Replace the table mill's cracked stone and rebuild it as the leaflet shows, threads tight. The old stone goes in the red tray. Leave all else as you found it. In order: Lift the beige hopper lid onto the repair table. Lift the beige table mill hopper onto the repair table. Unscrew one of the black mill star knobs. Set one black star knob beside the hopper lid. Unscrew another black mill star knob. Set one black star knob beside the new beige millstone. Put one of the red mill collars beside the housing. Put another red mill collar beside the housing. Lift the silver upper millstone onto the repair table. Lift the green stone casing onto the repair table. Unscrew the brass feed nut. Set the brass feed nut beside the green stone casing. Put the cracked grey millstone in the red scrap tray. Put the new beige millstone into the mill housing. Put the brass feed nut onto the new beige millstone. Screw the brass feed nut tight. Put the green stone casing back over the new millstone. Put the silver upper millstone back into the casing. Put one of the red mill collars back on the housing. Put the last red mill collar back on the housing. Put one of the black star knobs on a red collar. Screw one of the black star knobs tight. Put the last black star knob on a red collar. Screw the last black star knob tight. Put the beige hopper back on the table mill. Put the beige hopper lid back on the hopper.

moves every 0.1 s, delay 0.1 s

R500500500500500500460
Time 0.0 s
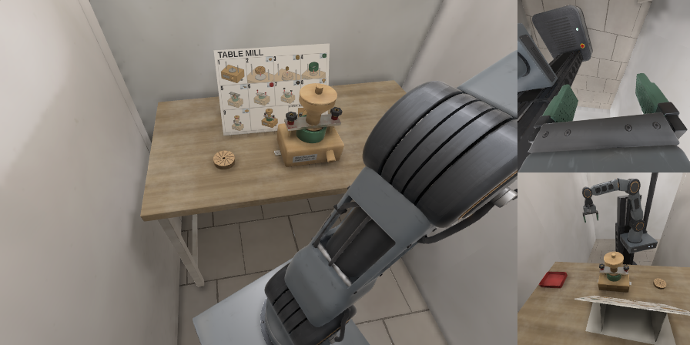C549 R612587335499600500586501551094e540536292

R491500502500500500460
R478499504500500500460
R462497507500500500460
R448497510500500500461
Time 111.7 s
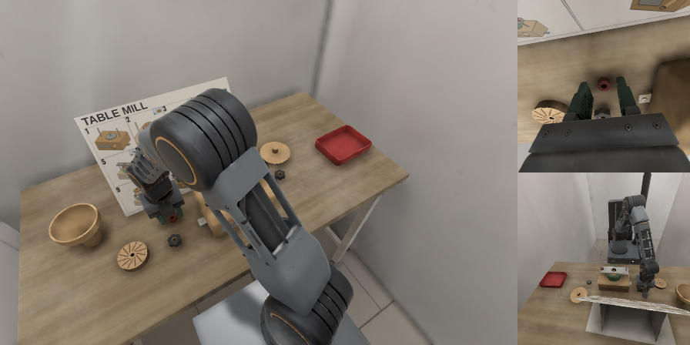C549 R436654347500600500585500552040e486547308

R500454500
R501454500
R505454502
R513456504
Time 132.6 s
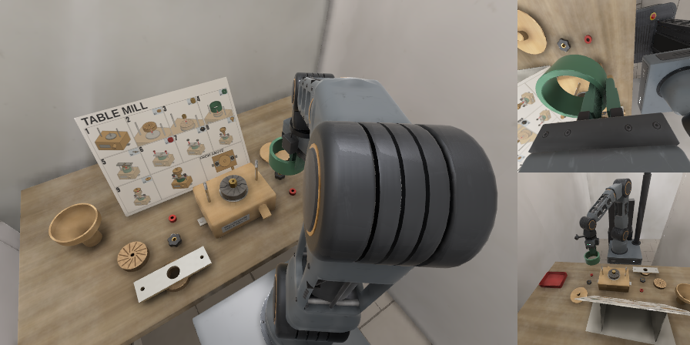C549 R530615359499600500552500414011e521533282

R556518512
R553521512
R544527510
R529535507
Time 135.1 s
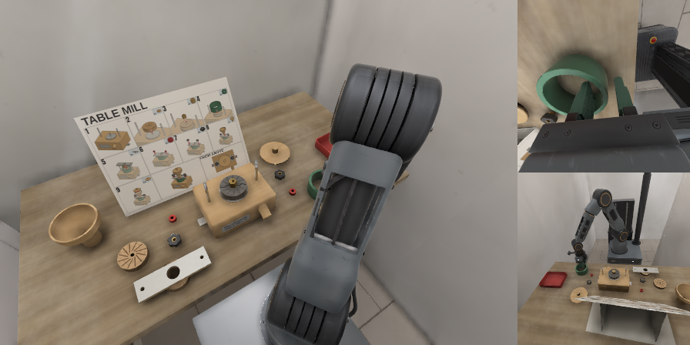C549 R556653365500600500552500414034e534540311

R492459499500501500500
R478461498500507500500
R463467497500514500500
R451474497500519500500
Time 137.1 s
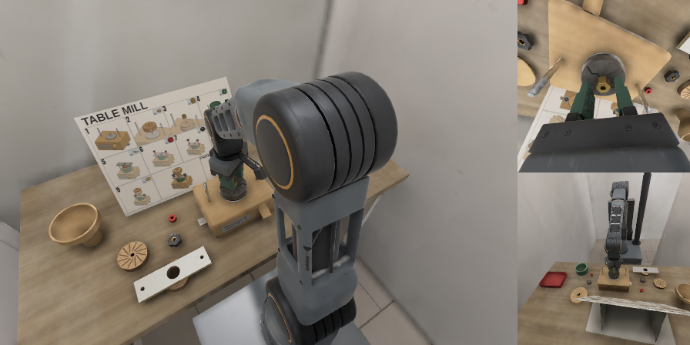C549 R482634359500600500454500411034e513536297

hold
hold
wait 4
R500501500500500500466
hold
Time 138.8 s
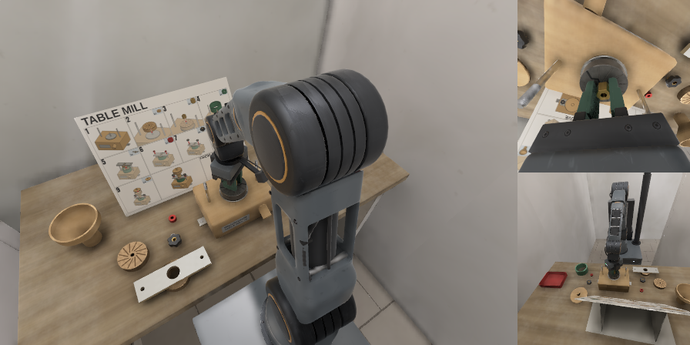C549 R482636359500600500486500401019e512536298

R500500500500446499500
R500500500500446499500
R500500500500446499500
R500500500500446499500
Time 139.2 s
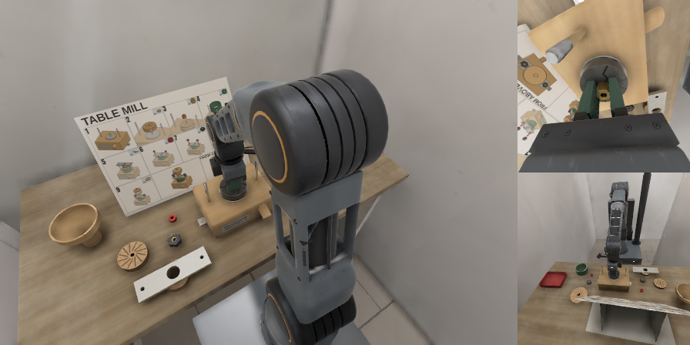C549 R482636359500600500554500416019e512536298

R500500500500446499500
R500500500500446499500
R500500500500446499500
R500500500500446499500
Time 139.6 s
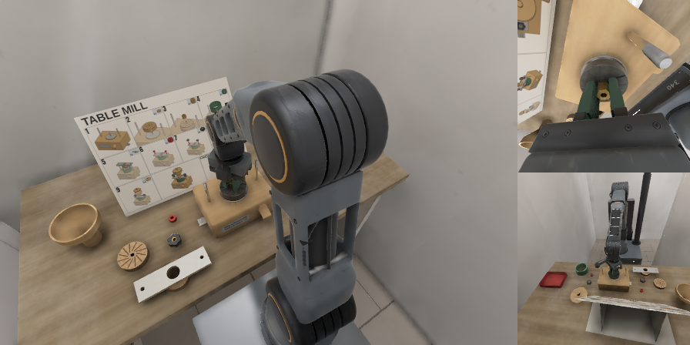C549 R482635359500600500598500483019e512536298

R500500500501446499500
R500500500501446499500
R500500500500447499500
R500500500500446499500
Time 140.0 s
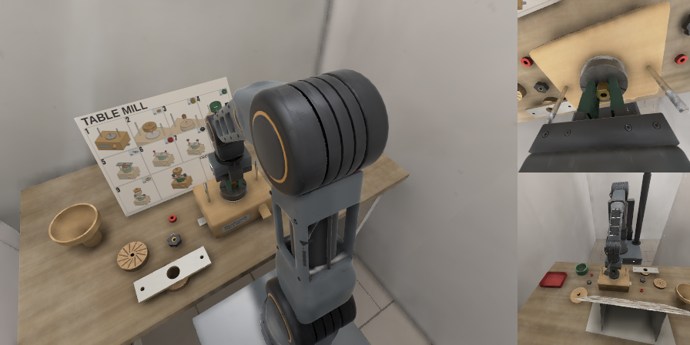C549 R482635359500600500580500560019e512536298

R500500500501446499500
R500500500501446499500
R500500500500446499500
R500500500500446500500
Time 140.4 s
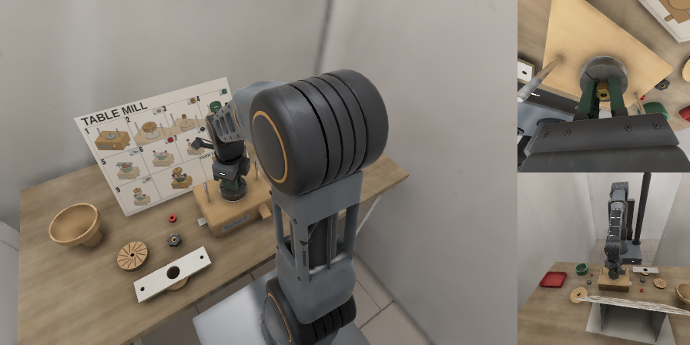C549 R482635359500600500501500600019e512536298

R500500500501446500500
R500500500501447500500
R500500500501447499500
R500500500501446500500
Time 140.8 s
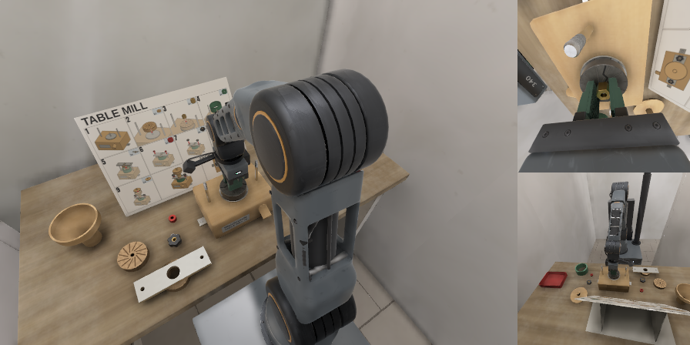C549 R482635359500600500435500576019e512536298

R500500500500446500500
R500500500500446500500
R500500499501450500500
R500500499501469500500
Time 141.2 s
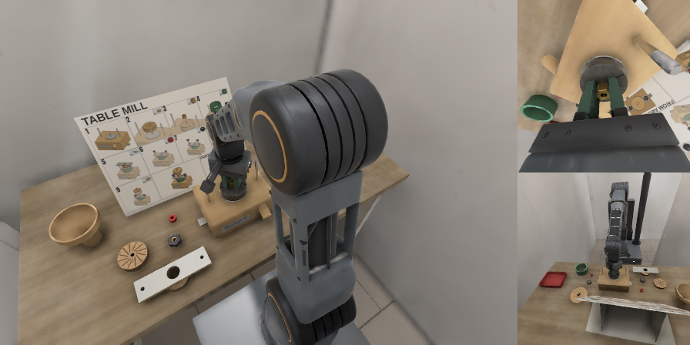C549 R482635359500600500400500505019e513536298

R500500499500489500500
hold
hold
R500500500500500500514
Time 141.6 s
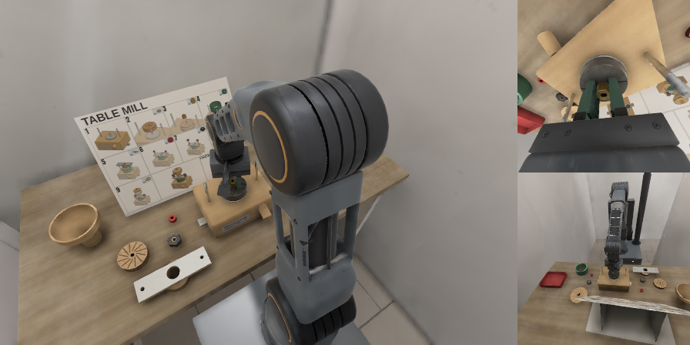C549 R482635359500600500401500486019e513536298

hold
hold
hold
R500500500500505500500
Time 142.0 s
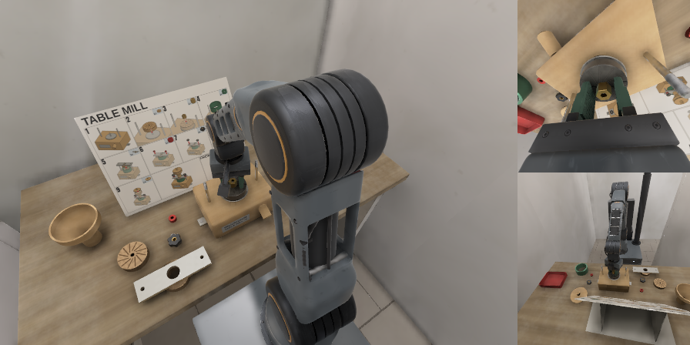C549 R482635359500600500401500486033e512536298

R500500500500525500500
R500500500500546500500
R500500500500555500500
R500500500500557500500
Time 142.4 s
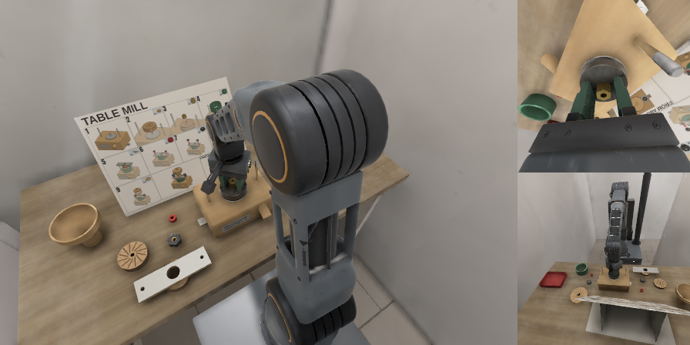C549 R482635359500600500410500543033e512536298

R500500500500557500500
R500500500500557500500
R500499500500557500500
R500499500500558500500
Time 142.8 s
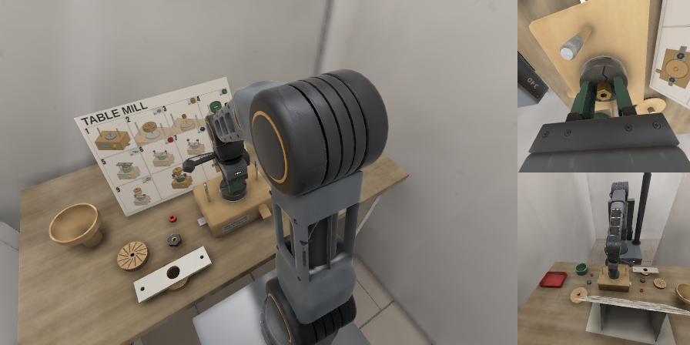C549 R482635359500600500474500597033e512536298

R500500500500558501500
R500500500500557501500
R500500500500557500500
R500500500500557500500
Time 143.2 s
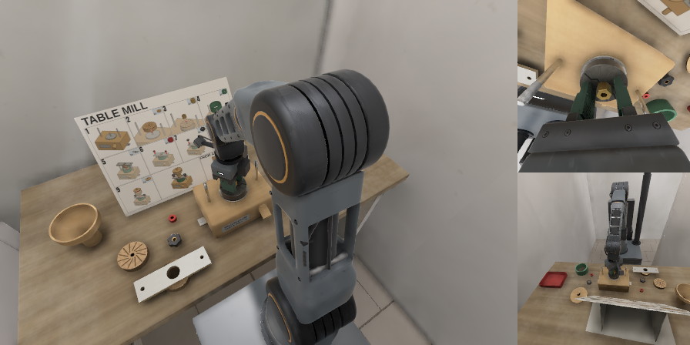C549 R482635359500600500566500575033e513536297

R500500500500557500500
R500500500500558500500
R500500500500558501500
R500500500500557501500
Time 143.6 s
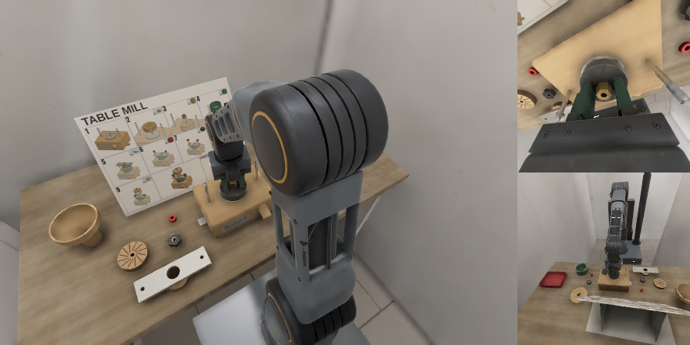C549 R482635359500600500600500497033e513536297

R500500500500557500500
R500500500500557500500
R500500500500558501500
R500500500500557501500
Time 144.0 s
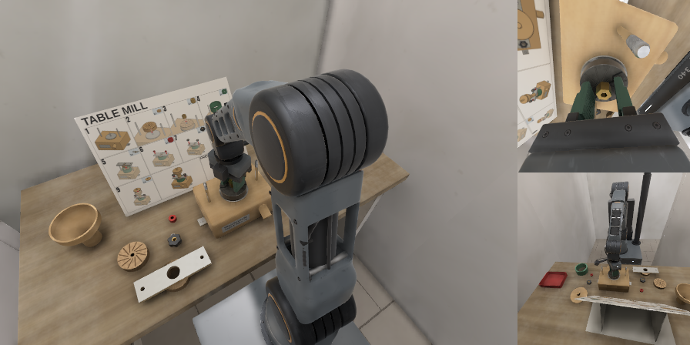C549 R482635359500600500570500429033e513536298

R500500500500557500500
R500500500500558500500
R500500500500557500500
R500500500500553500500
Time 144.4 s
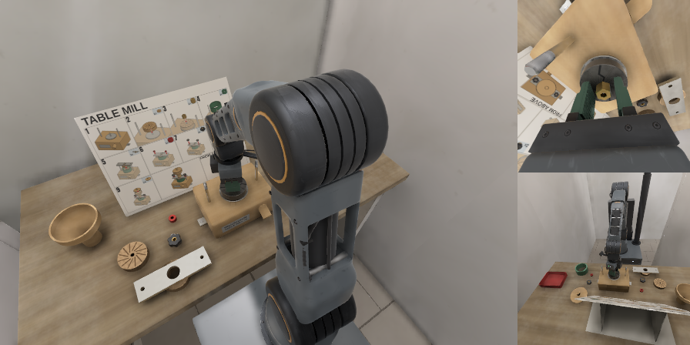C549 R482635359500600500490500400033e512536298

R500500500500533500500
R500500500500512500500
hold
hold
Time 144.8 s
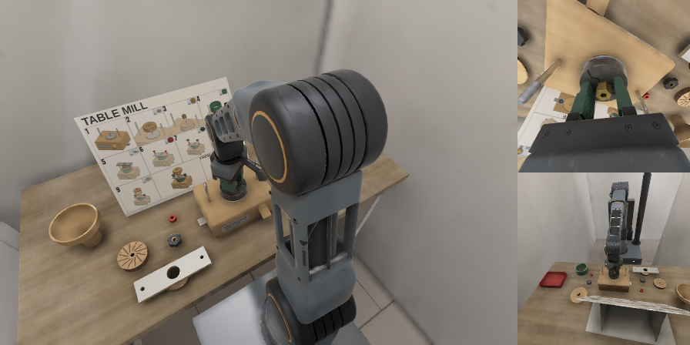C549 R482635359500600500461500408033e512536298

R500500500500499500467
hold
hold
hold
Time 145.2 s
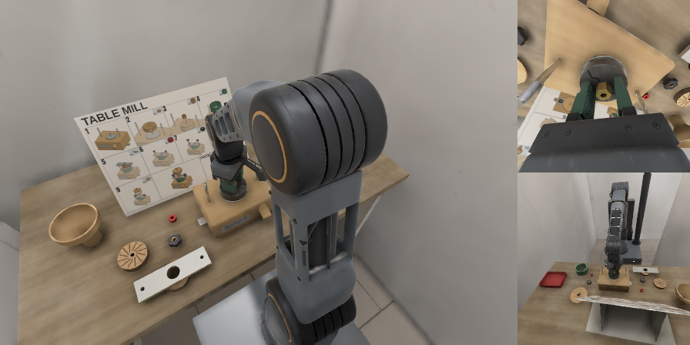C549 R482635359500600500462500408027e512536298

hold
hold
R500500500500496500500
R500500500500476500500
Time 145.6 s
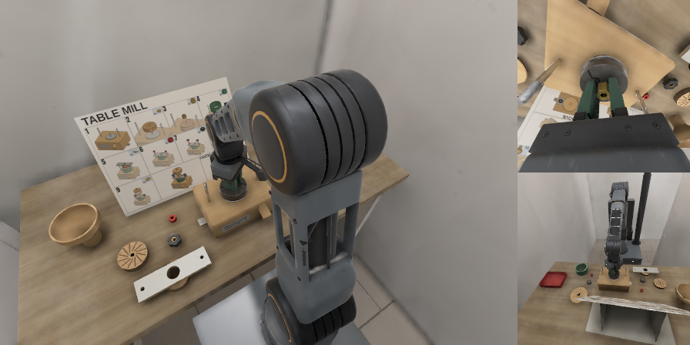C549 R482635359500600500469500405019e512536298

R500500500500455500500
R500500500500445500500
R500500500500443500500
R500500500500443500500
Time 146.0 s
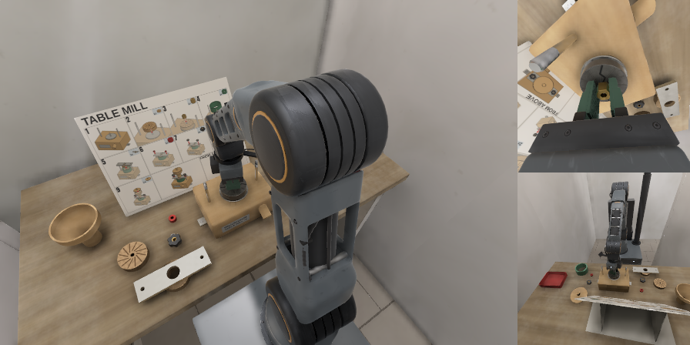C549 R482635359500600500539500408019e512536298

R500500500500442500500
R500500500500442500500
R500500500500443500500
R500500500500443499500
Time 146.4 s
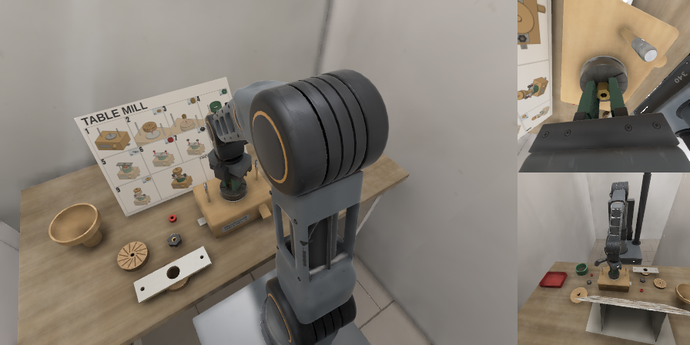C549 R482635359500600500596500471019e513536298

R500500500500443499500
R500500500500442499500
R500500500500442499500
R500500500501443499500
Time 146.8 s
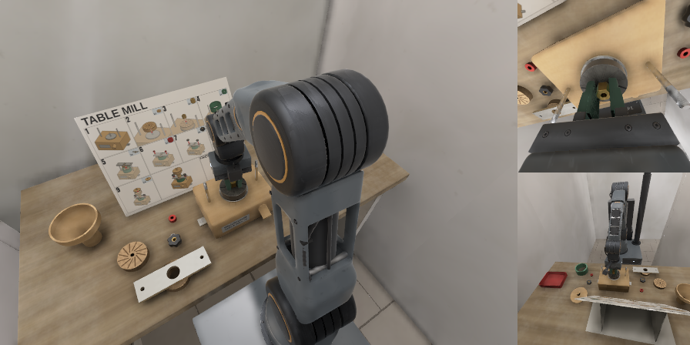C549 R482635359500600500584500555019e512536298

R500500500501443499500
R500500500500442499500
R500500500500442499500
R500500500501443500500
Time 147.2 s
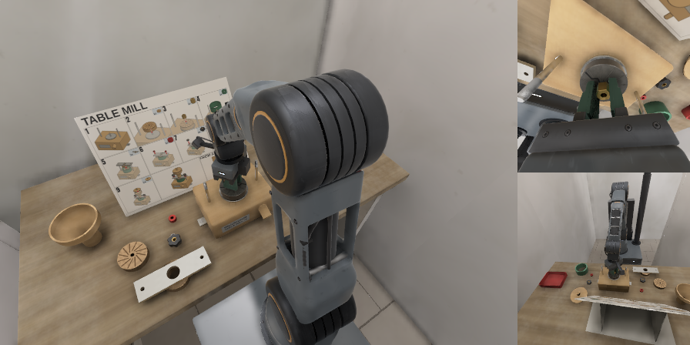C549 R482635359500600500512500599019e512536298

R500500500501443500500
R500500500501443499500
R500500500501442500500
R500500500501442500500
